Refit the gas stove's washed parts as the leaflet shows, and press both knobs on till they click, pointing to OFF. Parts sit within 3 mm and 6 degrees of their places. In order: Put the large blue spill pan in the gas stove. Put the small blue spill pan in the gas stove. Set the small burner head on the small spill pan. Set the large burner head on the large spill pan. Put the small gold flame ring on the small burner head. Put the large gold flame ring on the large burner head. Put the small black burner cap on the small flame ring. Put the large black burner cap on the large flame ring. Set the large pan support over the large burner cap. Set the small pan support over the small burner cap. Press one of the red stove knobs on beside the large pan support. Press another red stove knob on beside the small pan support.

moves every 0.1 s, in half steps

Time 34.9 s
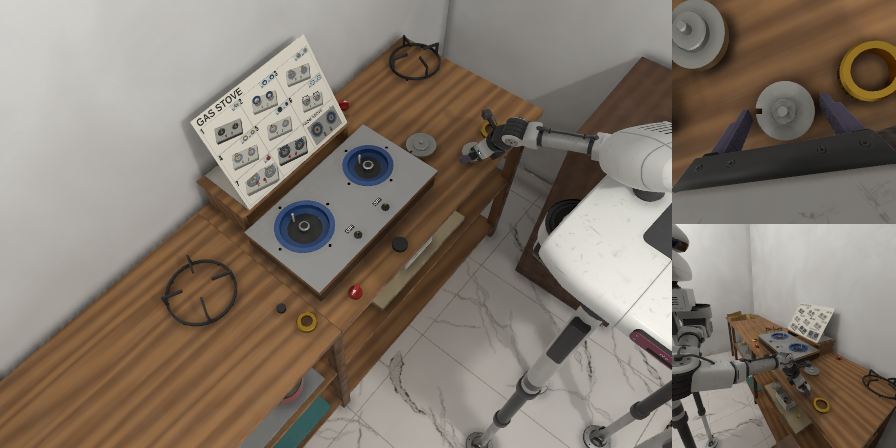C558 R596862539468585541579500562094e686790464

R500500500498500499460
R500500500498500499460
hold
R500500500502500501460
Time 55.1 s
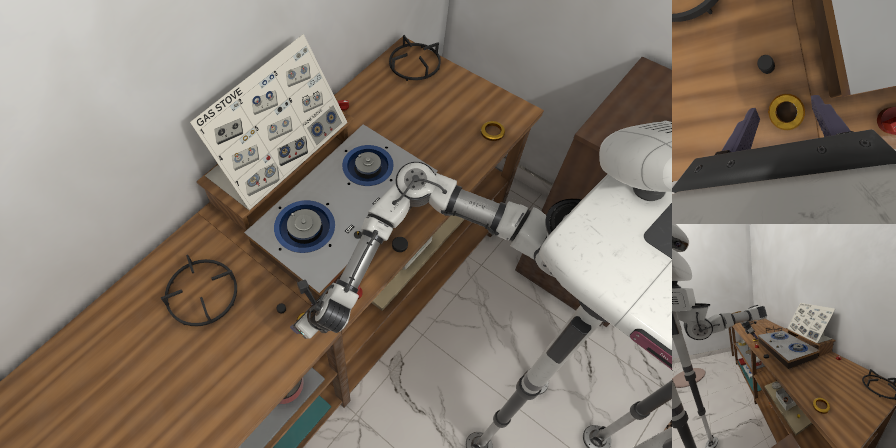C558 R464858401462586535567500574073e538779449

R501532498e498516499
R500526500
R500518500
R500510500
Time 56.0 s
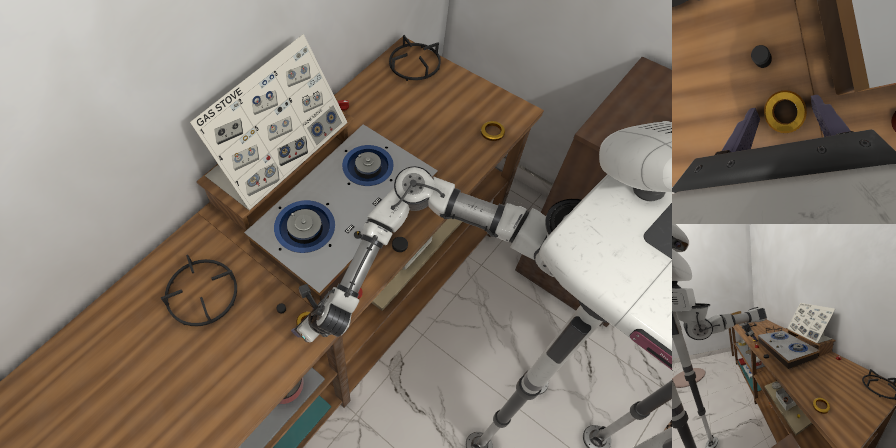C558 R464863401462586535567500574073e538782448

R500500500500500500460
hold
hold
R500500500500500500460
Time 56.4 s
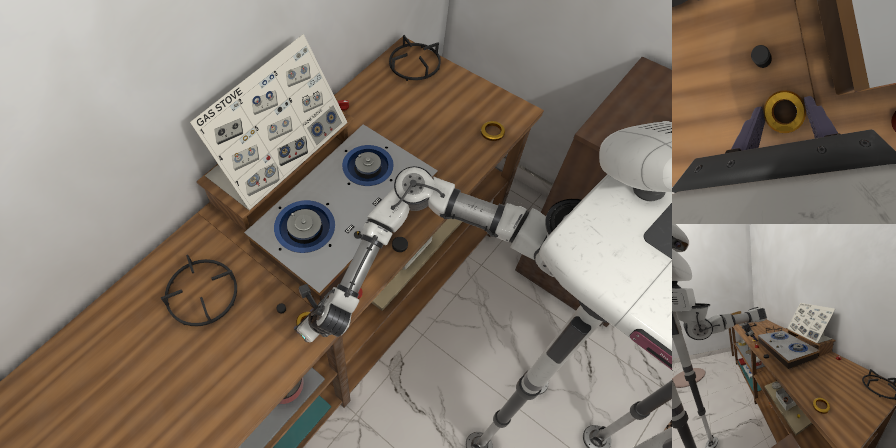C558 R464863401462586535567500574055e538782448

R500500500500500500490
R500500500500500500490
R500492500500500500490
R500478500
R502454504
R504426511
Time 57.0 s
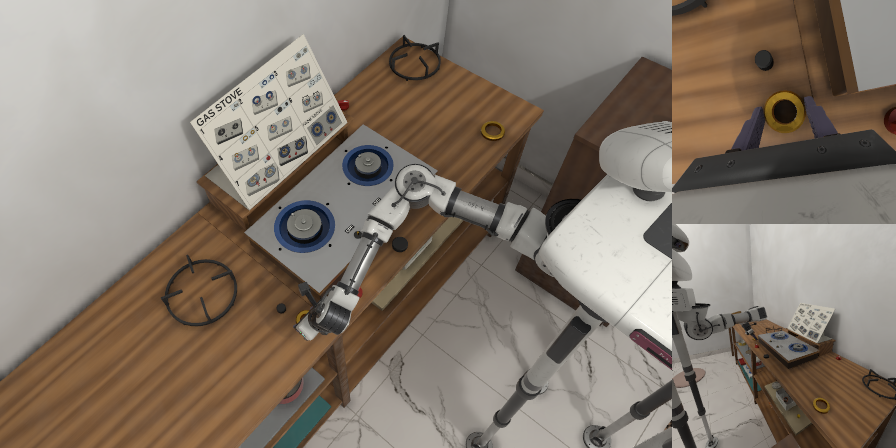C558 R464860401462586535567500574055e538780449

R506400518e521440522
R510384529e530430530
R516380541e541428538
R520382555e548432542
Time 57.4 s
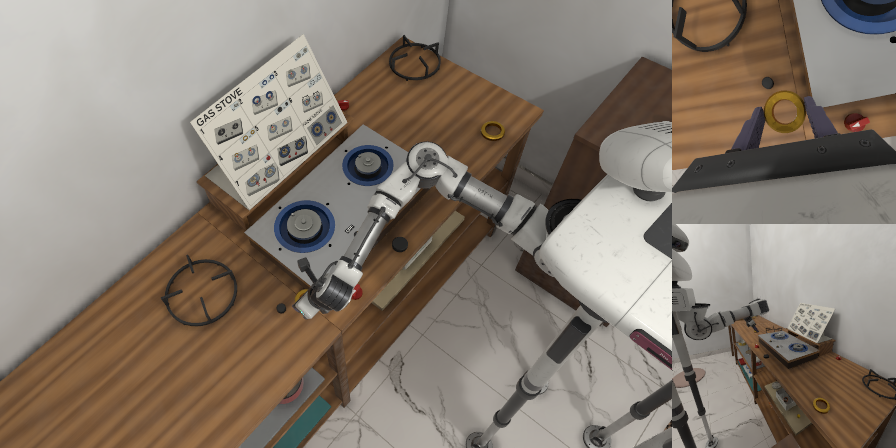C558 R467835407461586534567500574055e545766456

R524392566e557438547
R531404579e563472562
R537418594e571492571
R538432606e581486568
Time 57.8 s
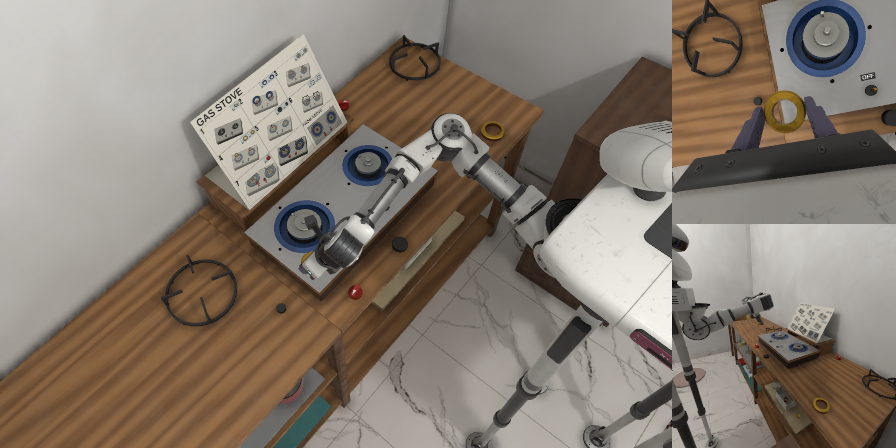C558 R473814424462586534567500574055e559758469

R541444611e586486562
R543452612e585514564
R545460616
R545470619
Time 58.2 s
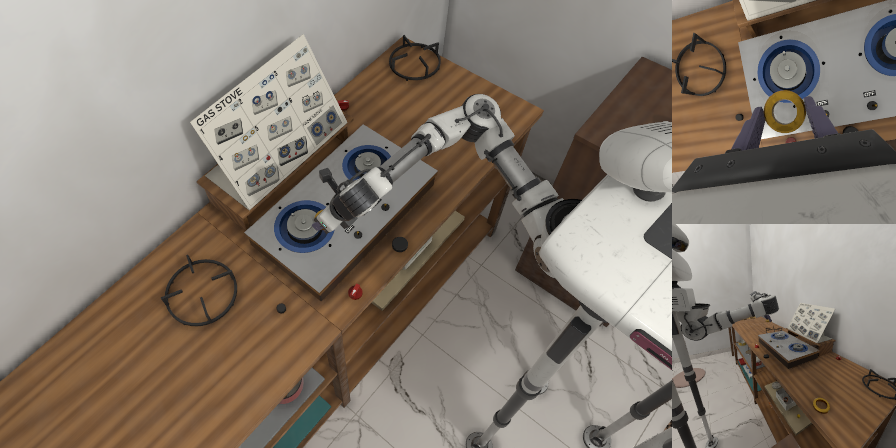C558 R482804445462586534567500574055e578759482

R546478620
R546486620
R546496620e593514532
R546506620e588516525
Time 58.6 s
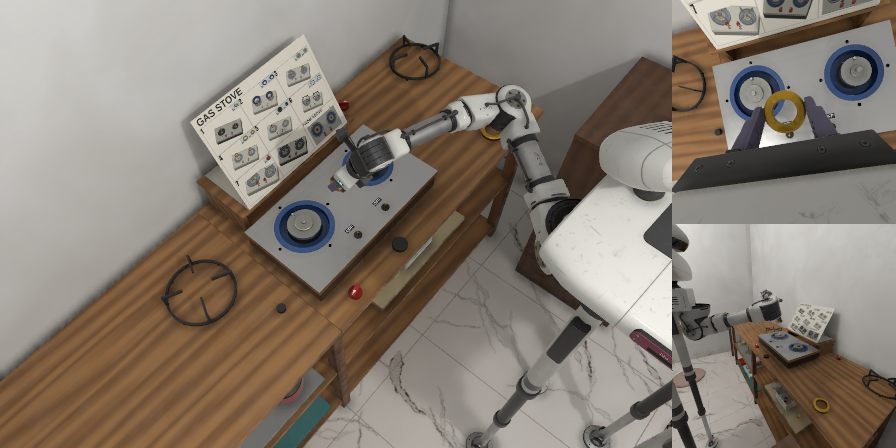C558 R492800471462586535567500574055e598762491

R548516619e583526521
R546528618e576534518
R543542612e568540514
R541558605e561546511
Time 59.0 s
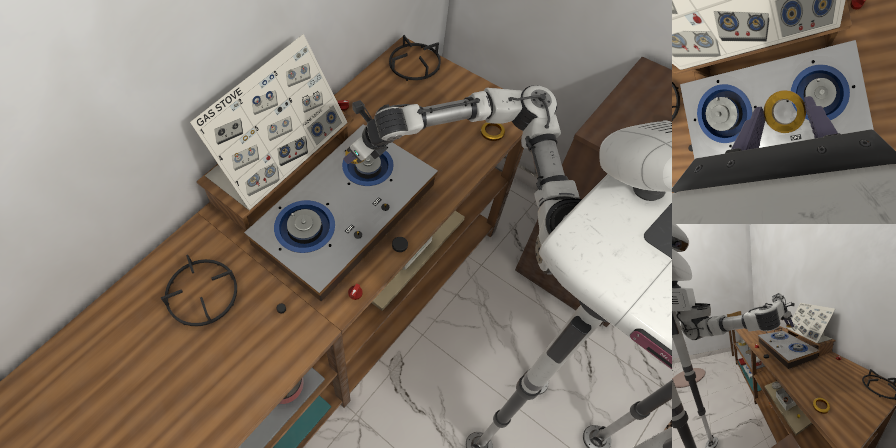C558 R503806500462586535567500574055e614769494

R537574594500500500500e551548508
R529588575e539554506
R520590552e527554504
R511584527e516546503
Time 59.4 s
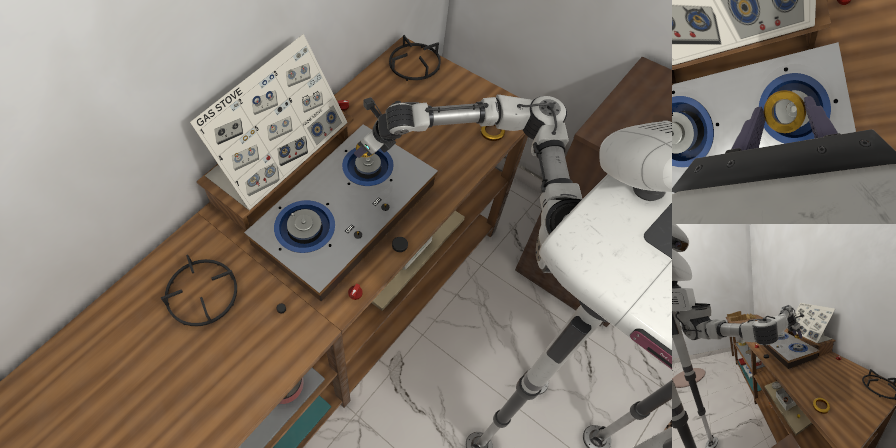C558 R509822516462586535567500574055e622780496

R506564512e504532501
R502542501e502522501
R501524498e500514500
Re500504500
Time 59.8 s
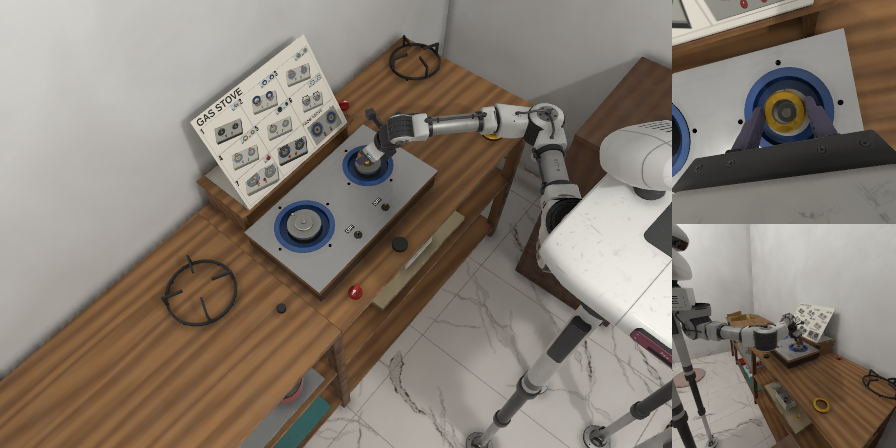C558 R510834518462586535567500574055e623786496

hold
hold
hold
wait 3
R500502500499500502500
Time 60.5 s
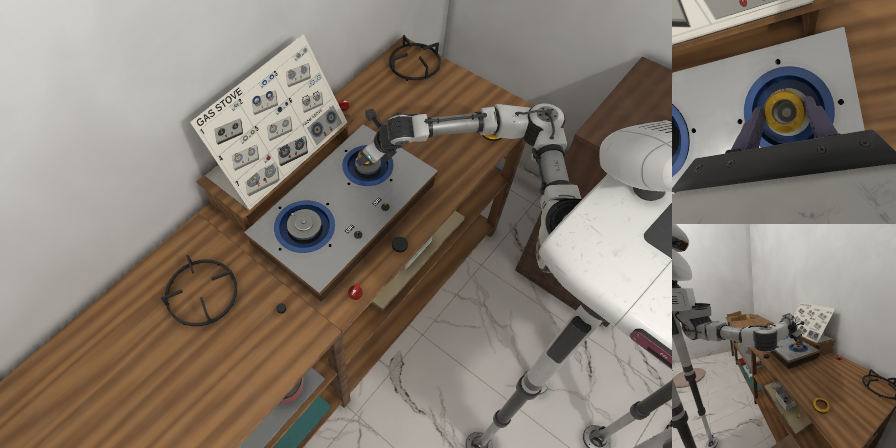C558 R510834518462586535567500574055e623786496

R502504501
R503508500
R503508500
R500508500
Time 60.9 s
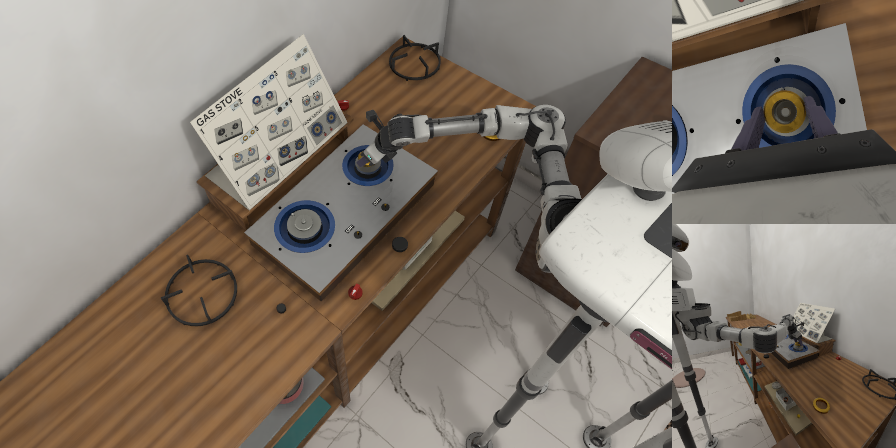C558 R510836518461586534567501574055e624787496

R500508500
R500510500
R500508500
R500508500
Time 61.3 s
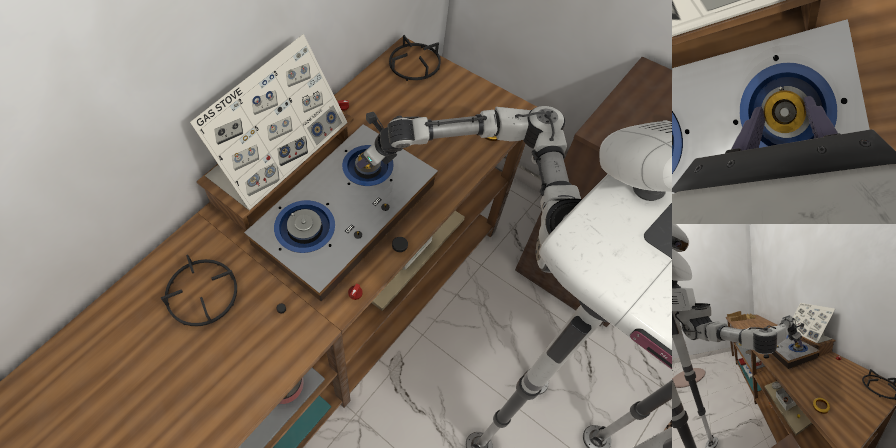C558 R510838518461586534567500574055e624788496

R500508500
R500508500
hold
hold
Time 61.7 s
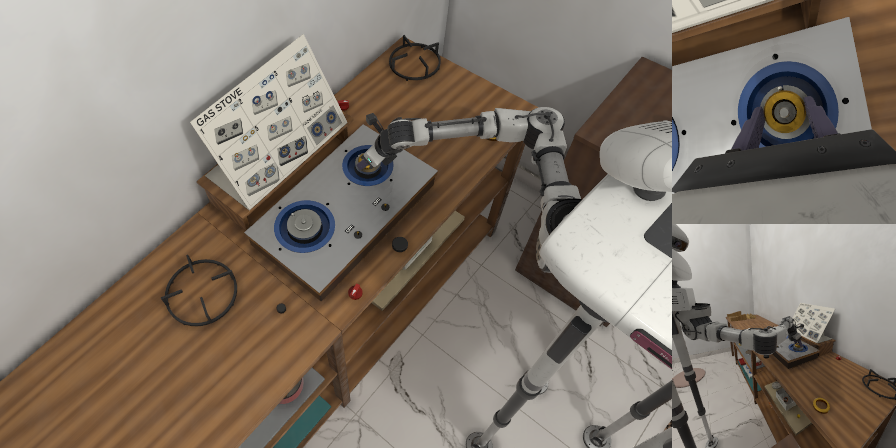C558 R510839518461585535567500574055e624789496

hold
hold
hold
R500502500500500500525
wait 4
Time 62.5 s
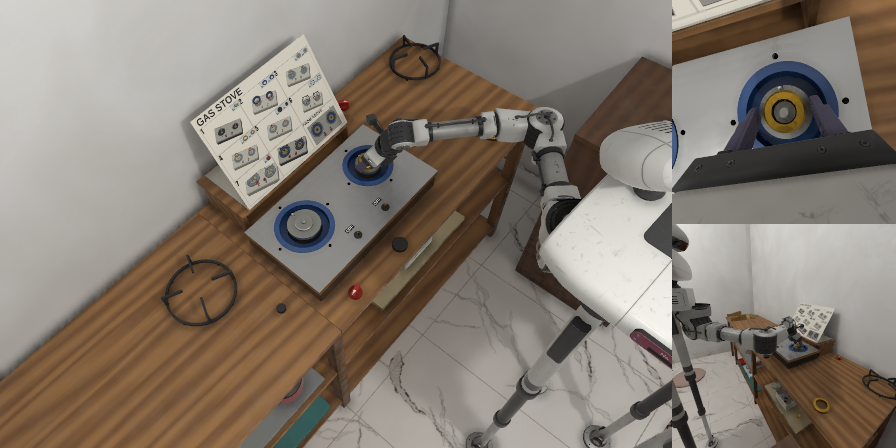C558 R511840518461585535567500574070e624789496

hold
hold
hold
R500492500
R500480500
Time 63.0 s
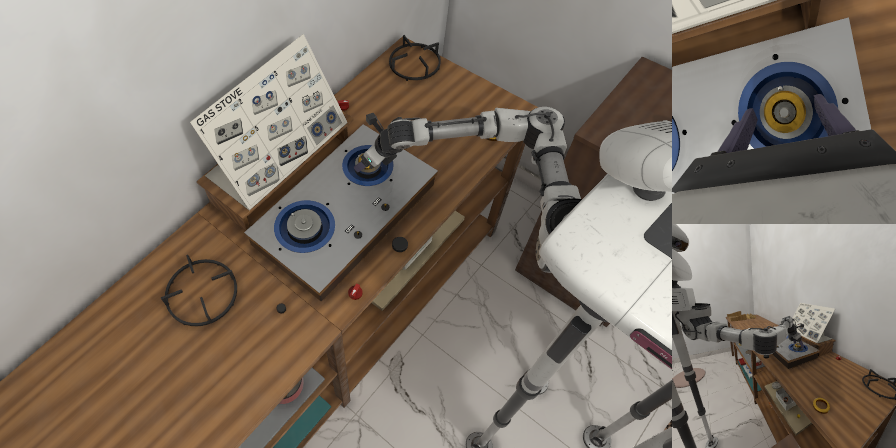C558 R510838518461585535567500574080e624789496

R513464506500504500500
R537452515498510499500
R567454529498516499500e552466493
R598470541500522500500e577476488
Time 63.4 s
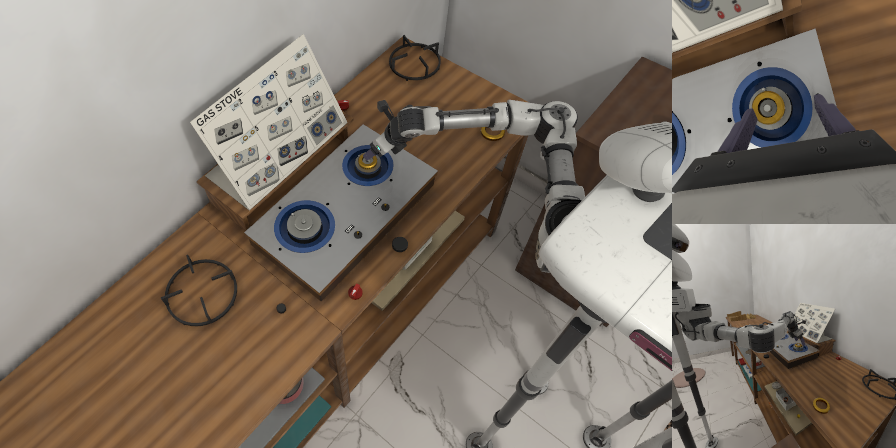C558 R521830523465586538573500568080e630783495

R615490549500528500500e586490483
R619504550500530500500e591498476
R620518549498530499500e587508473
R620518549498530499500e585508469
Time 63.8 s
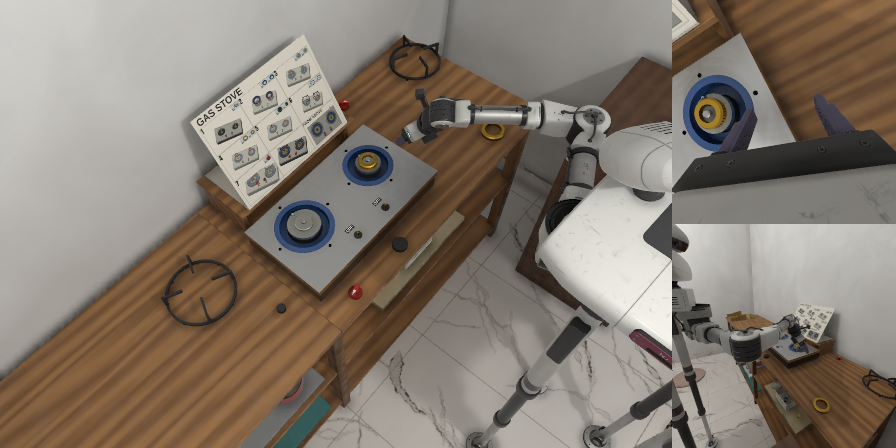C558 R547831533474586544587501550080e649783490

R620520549500530500500
R620524549501528498500
R617526549500528497500
R617528549498528499500
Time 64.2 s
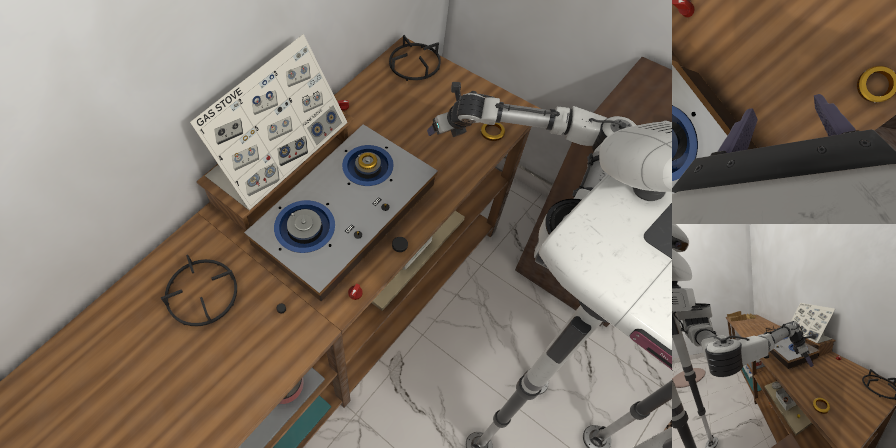C558 R573836544484586549595500531080e665786482

R619532548500530500500e556510466
R617534546501530498500
R614534544501528498500
R611538544500526500500
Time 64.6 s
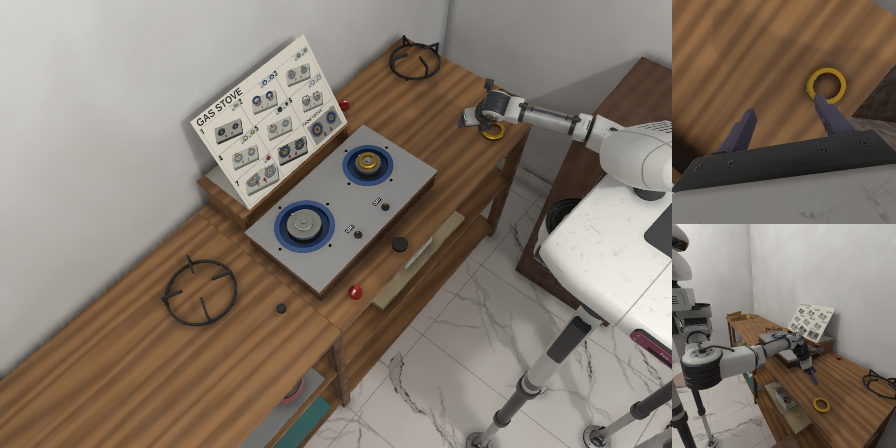C558 R595842552494586551599500512080e676789475

R598538538500524500500
R580534532498520499500
R555530521498514499500
R531524512501508498500
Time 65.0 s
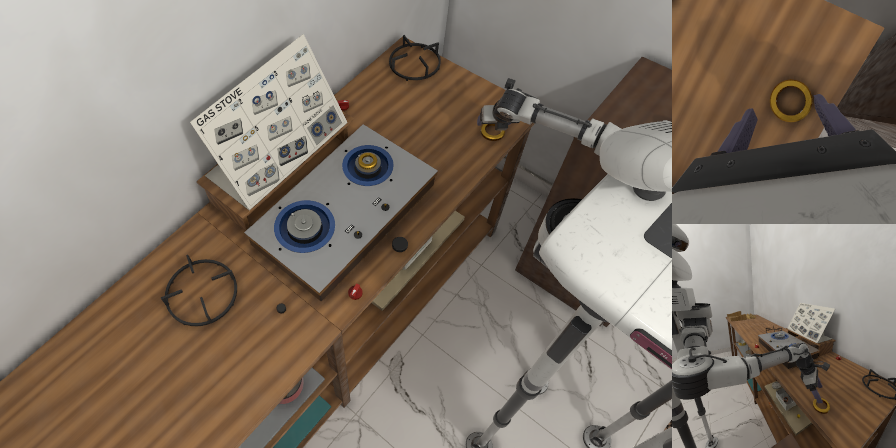C558 R614851560502586551600500497080e680793470

R513514506
R506506502
hold
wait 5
R500502503500500500512
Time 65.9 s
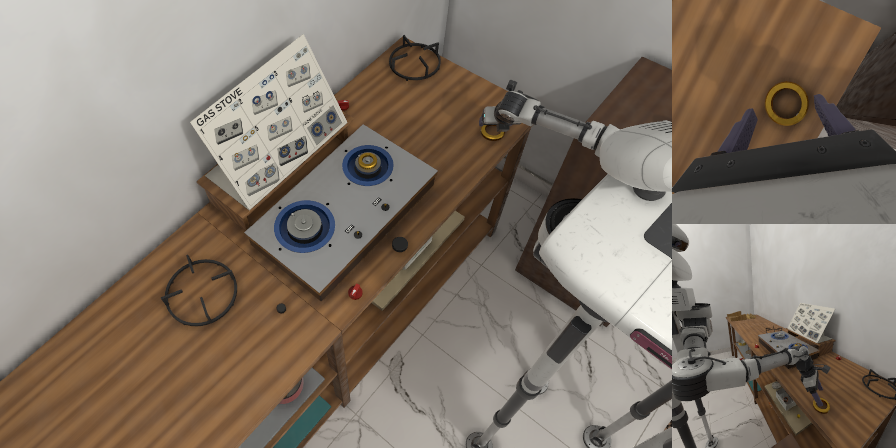C558 R615852560503586551600500496080e681794470

R499508507
R500516510
R501522511
R501526511
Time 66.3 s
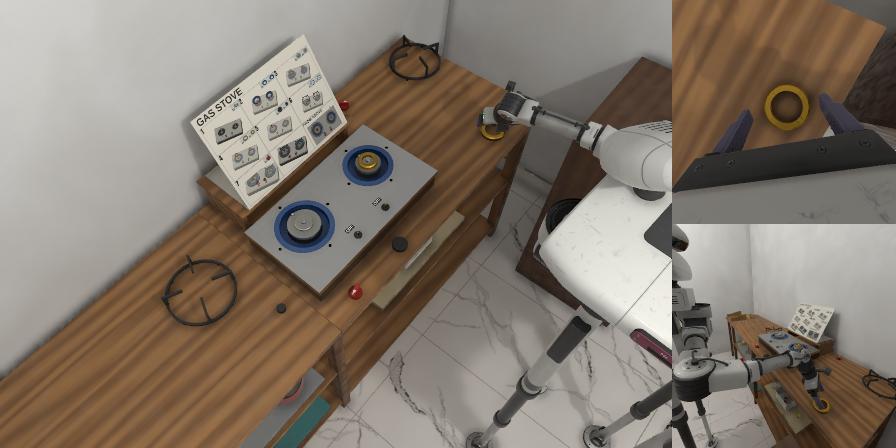C558 R615855562503586551600499496092e680796470

R500528510500500503500
R498530506e496512502
R499528502
R500522500
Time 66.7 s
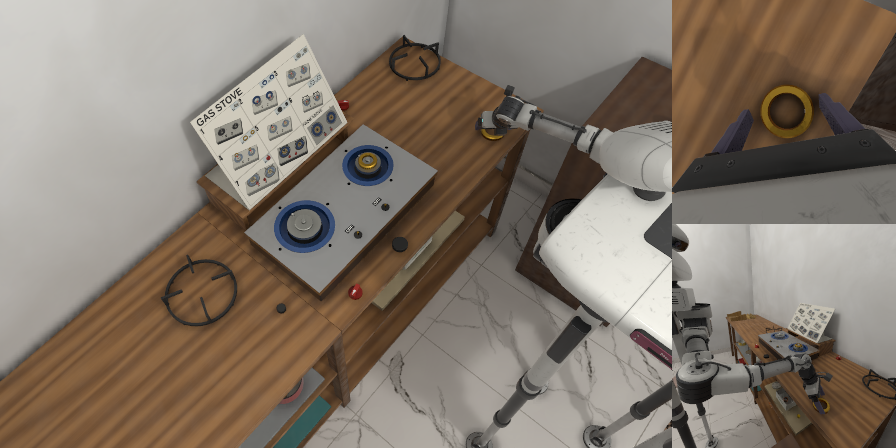C558 R615861564502586551600501496092e679799471

R500516500
hold
R500502500
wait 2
R500500500500500500460
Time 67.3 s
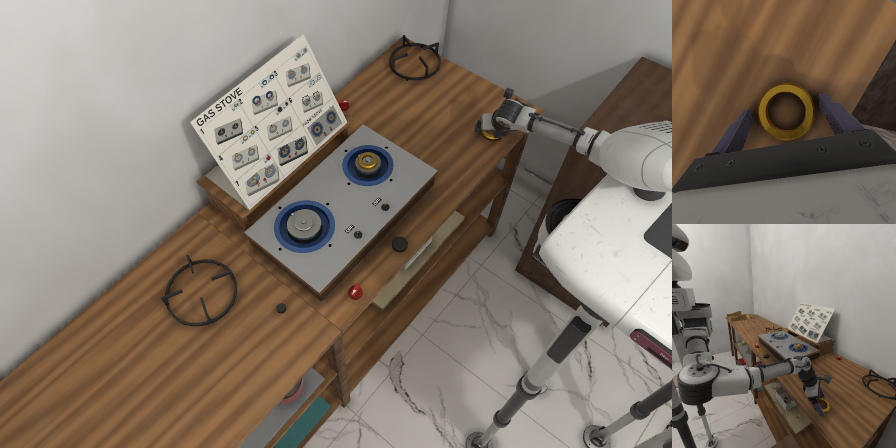C558 R615863564502586551600501496092e678800471

R500500500500500500460
R500500500500500500460
hold
R500500500500500500460
R500500500500500500460
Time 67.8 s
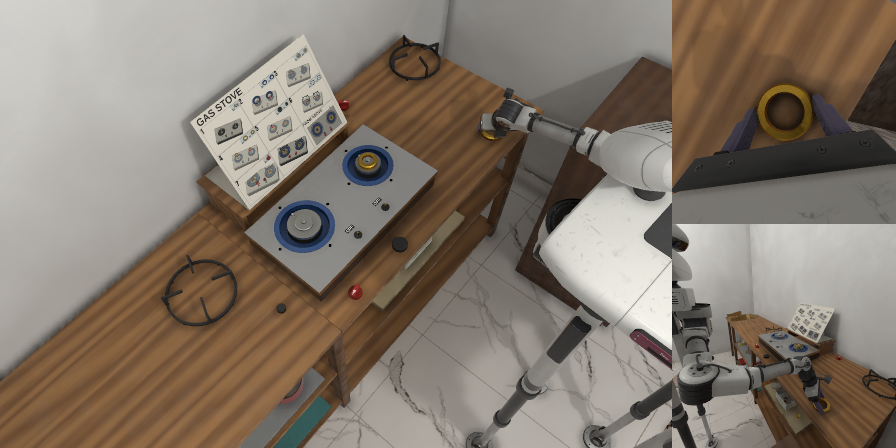C558 R615863564502586551600501496076e678800471

R500500500500500500490
R500500500500500500490
R500492500500500500490
R500480500
R485466490500496500500
R459454474500490500500
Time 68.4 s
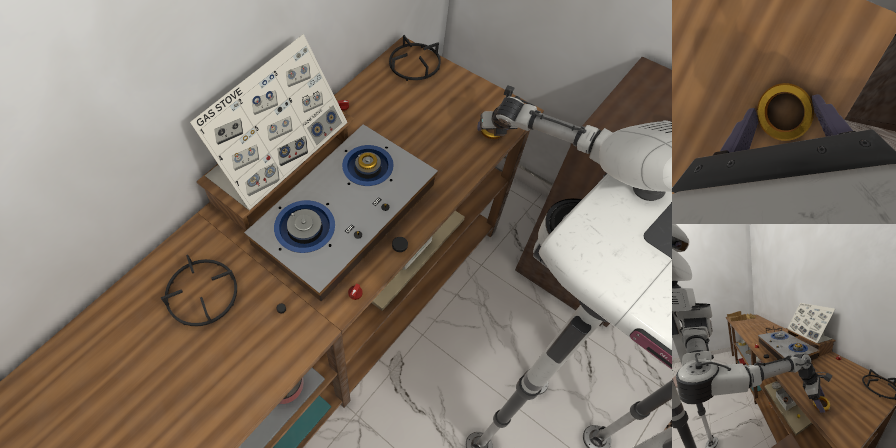C558 R615861563502586551600501496076e679798471

R432448457500486500500
R412448444500480500500
R401450438500478500500e481470520
R398452435500476500500
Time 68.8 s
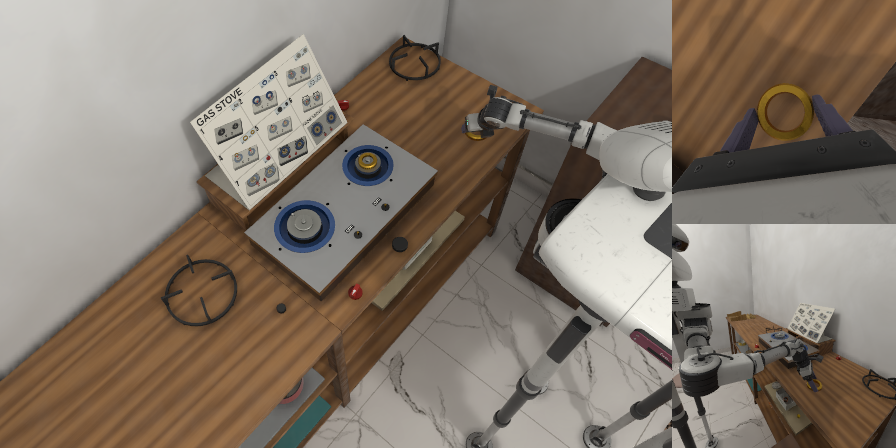C558 R596849552494586551599500510076e676793474

R398452435500476500500
R398454435500476500500
R398456435500476500500
R397458434500476500500e451476535
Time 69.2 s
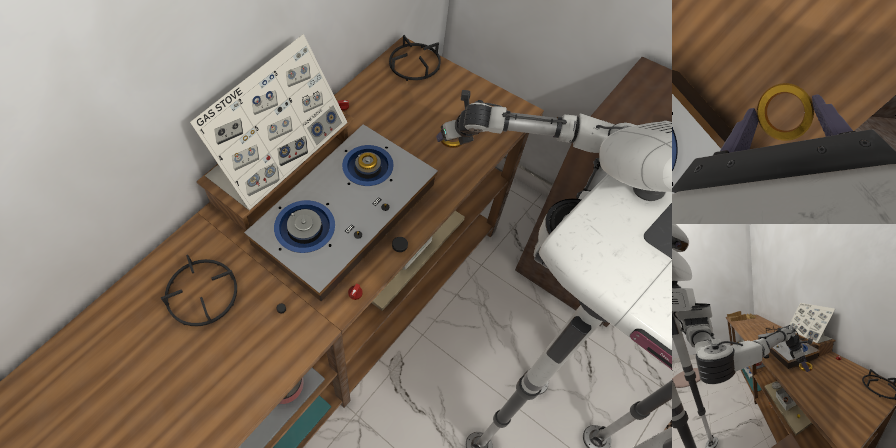C558 R574839538485586549596500528076e668788480

R397460434500476500500
R395464433500476500500
R395468433499476502500
R393472431499476502500e425478532
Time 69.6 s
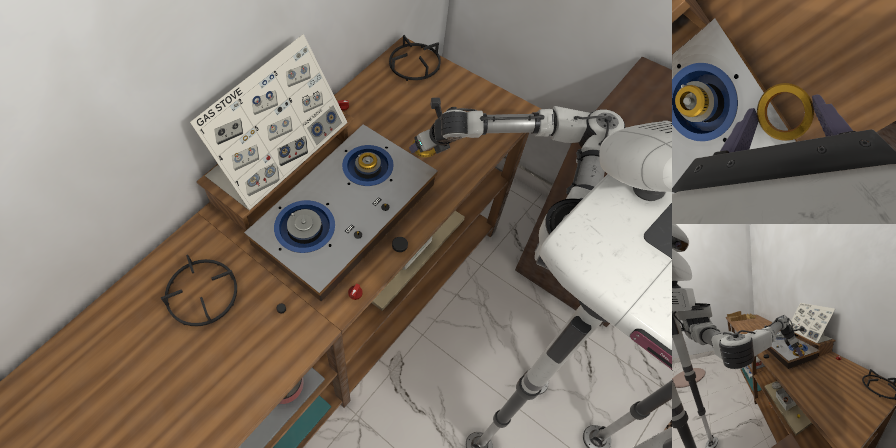C558 R551831523477586546589500545076e655784488

R393474431500474500500
R395478430500474500500
R393484428500474500500
R392490430500476500500
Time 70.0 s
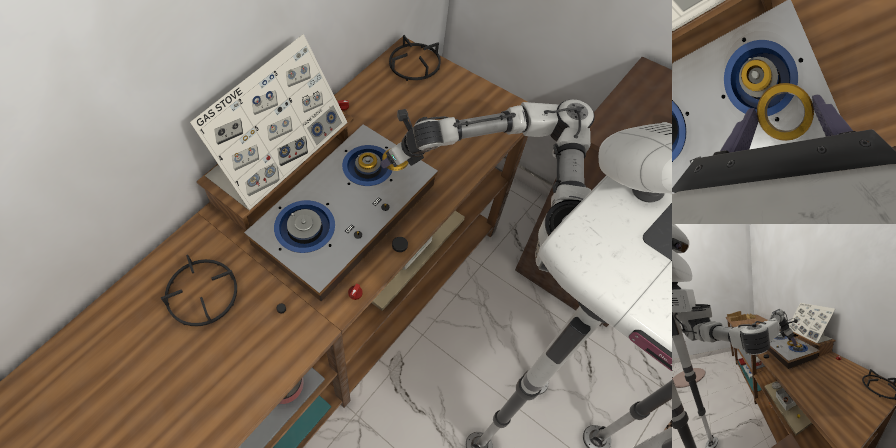C558 R528827508469586540579500561076e636781494

R392494430500476500500e403494514
R392498430500474503500e400492506
R392502427500474503500
R393504428500474500500
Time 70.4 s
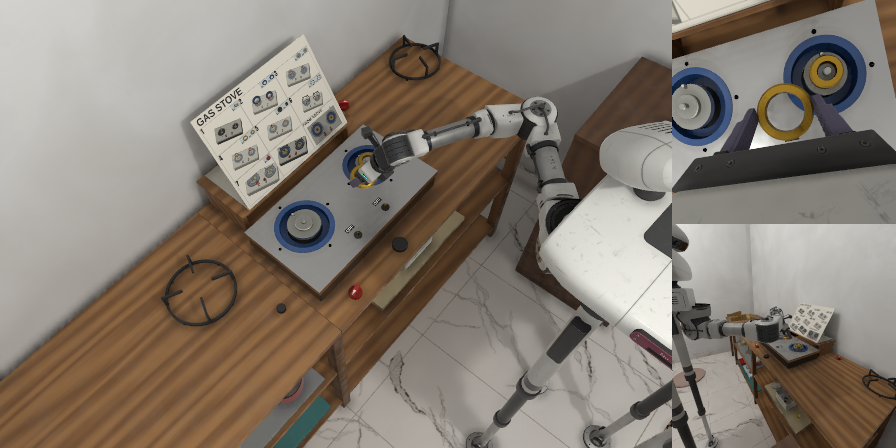C558 R507826494463586535568500573076e614780496

R393506428500474500500
R393508428500474500500
R395510430500476500500e401504476
R398514432500476503500e403506470
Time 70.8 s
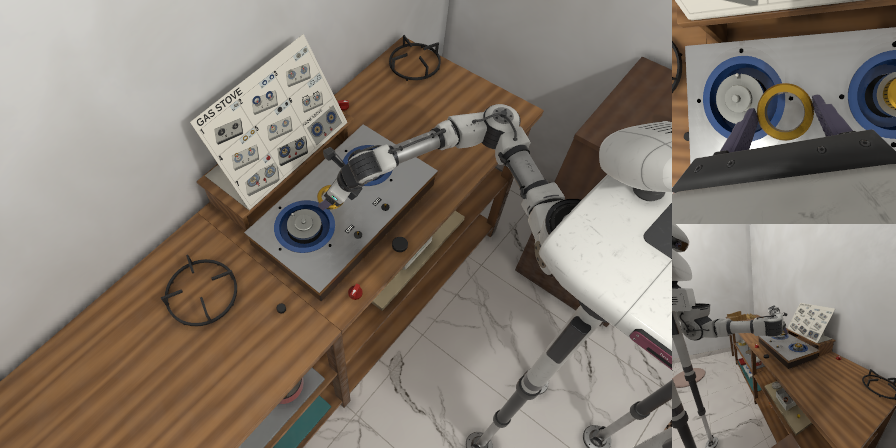C558 R480828477457586526551500586076e591781492

R410518440500478503500e420514471
R428522452500482500500e435514473
R450522467500488500500e455510479
R473518483e476510488
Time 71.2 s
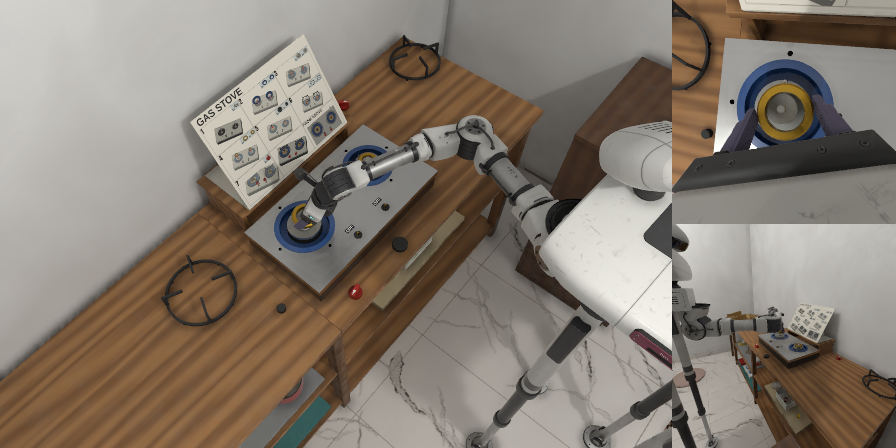C558 R464833466454586520539500592076e576784486

R489512494500498503500
hold
hold
hold
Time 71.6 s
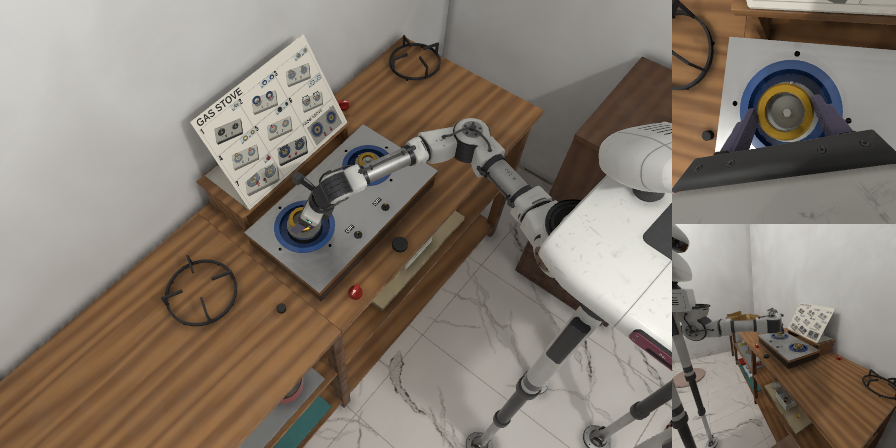C558 R463834465452586519538500592076e575785486

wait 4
R500500500
R500502500
R502504501498500499500
R502506501497500500500
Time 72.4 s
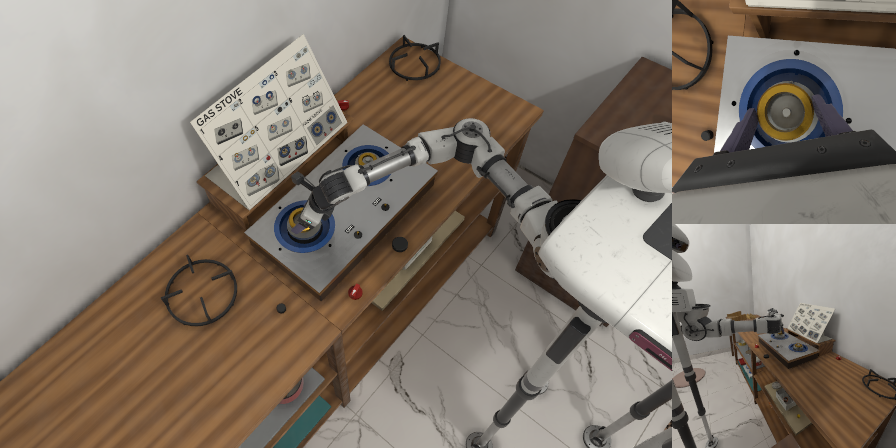C558 R463835465453586519538501592076e575785486

R502506501
R502508501
R500510500
R500510500
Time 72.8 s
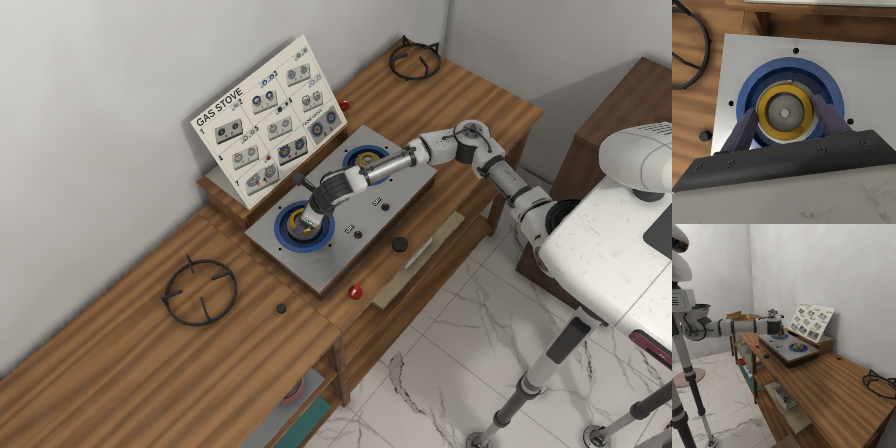C558 R463837466452586518538502592076e576787486

R501510498
R501512498
R500508500
hold
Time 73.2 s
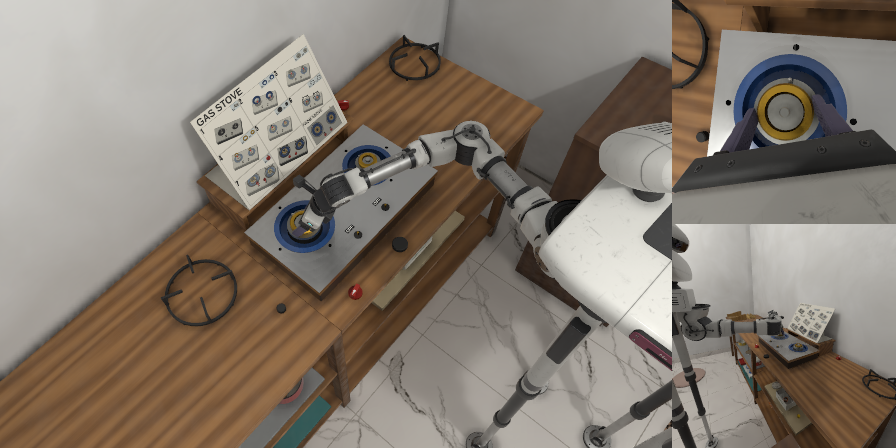C558 R463839466452586519538501592076e576788486

R500502500
hold
hold
hold
R500500500
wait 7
R500500500500500500511
hold
hold
hold
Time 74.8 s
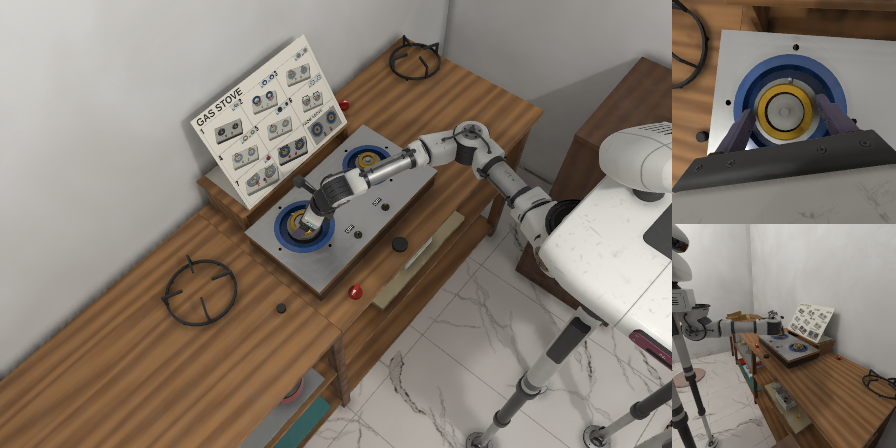C558 R463839466452586519538501592087e576788486

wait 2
R500498500
R500486500
R498472496500502500500
R493458477500508500500
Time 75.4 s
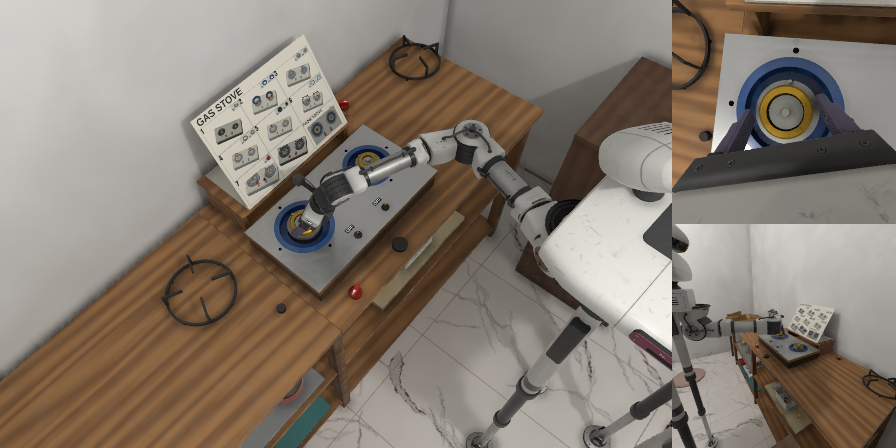C558 R463836465452586519539501592087e576787486

R486454450500518500500
R478466420501528498500
R471484399501536498500e411476438
R469504389503540500500e407482424
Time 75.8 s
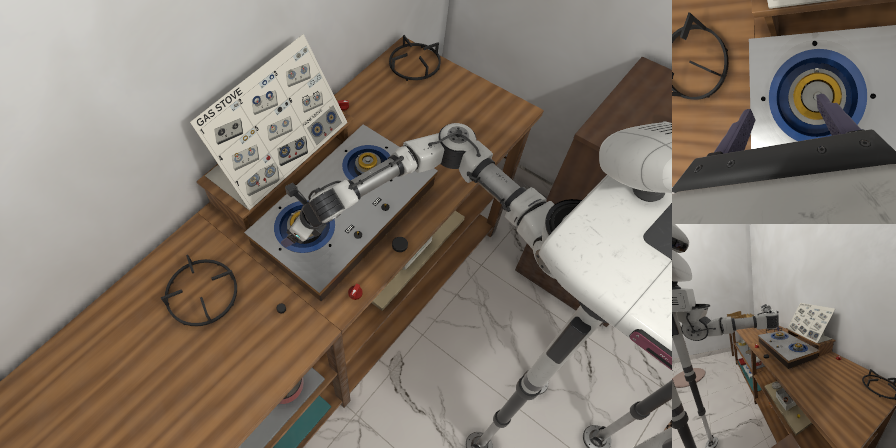C558 R458829449457586527556501583087e563781477

R472518389503540500500
R472530389501538498500
R471534394502538501500
R476548400502536501500
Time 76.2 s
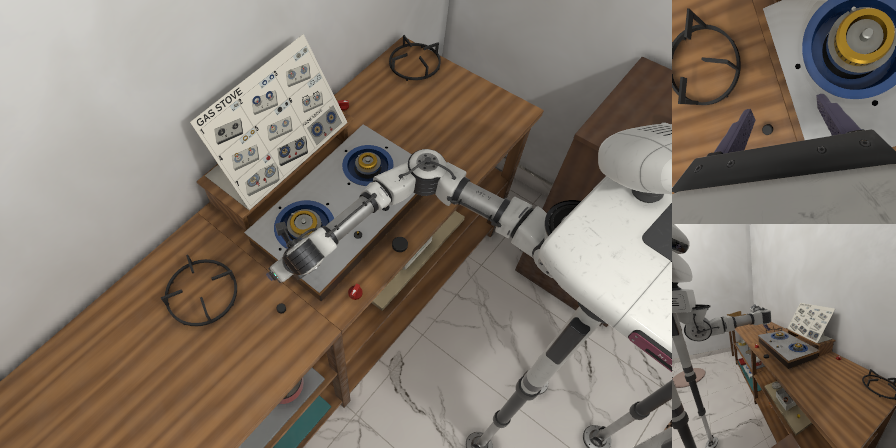C558 R452834426467586539578500563087e543783457

R480556411501530498500
R485560433501522498500e461526422
R490556456502514501500
R495542475500508500500
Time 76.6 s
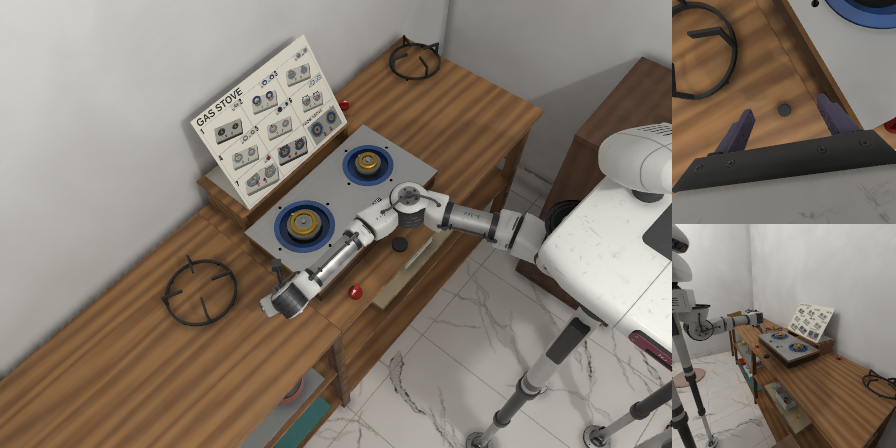C558 R448847411476586545588499548087e534789440

R497526487500504500500
R498512496
hold
hold
hold
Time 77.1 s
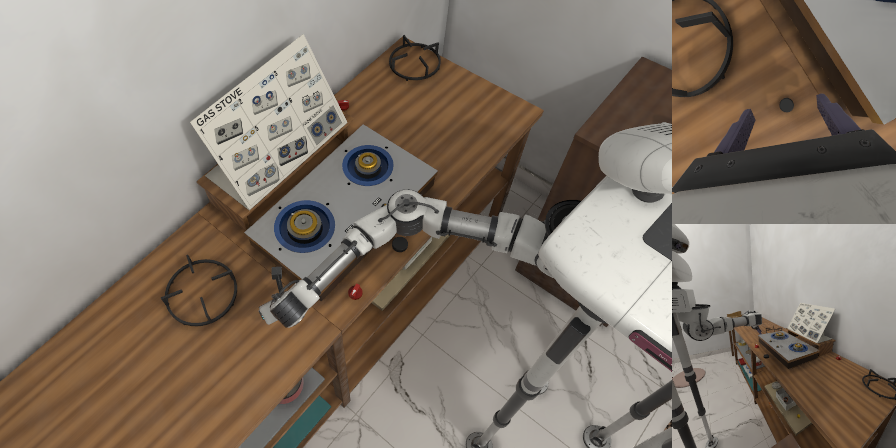C558 R448850409476586546588499547087e533791438

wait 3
R500500500499500502460
R499502502499500502460
R498506506500500500460
R497510507500500500465
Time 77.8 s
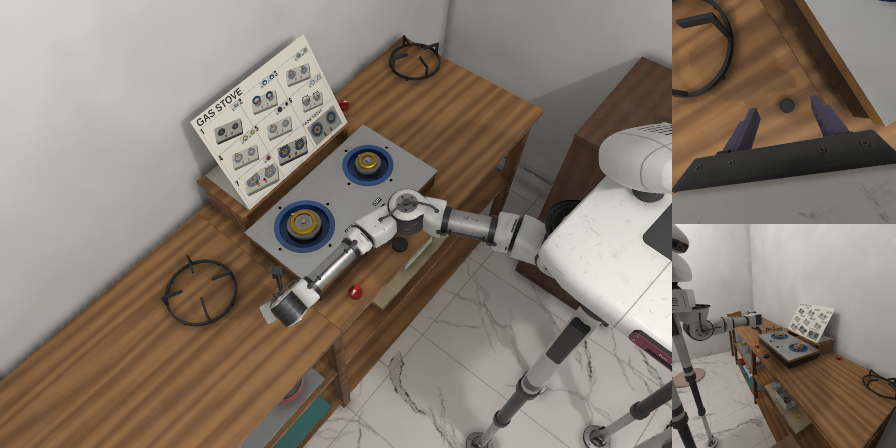C558 R448851410476586545588500547064e533792438

R497514507
R497516507
R498518506500502500500
R499520504
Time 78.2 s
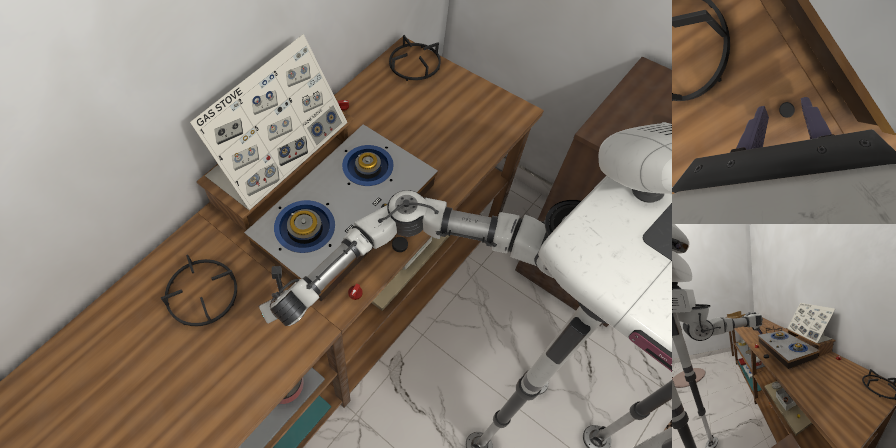C558 R447853411476586545589500546047e533794438

R497522503
R499524502
R500522500
R500520500
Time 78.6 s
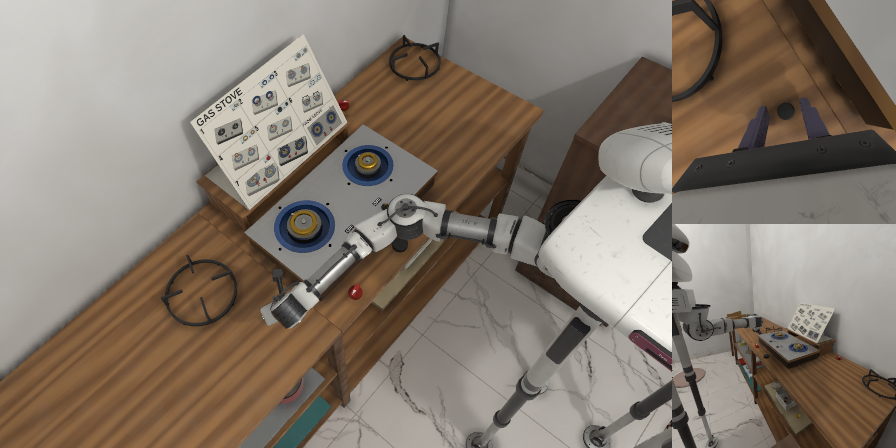C558 R447859412476586546589500546044e533796438

R500518500
R500514500
hold
hold
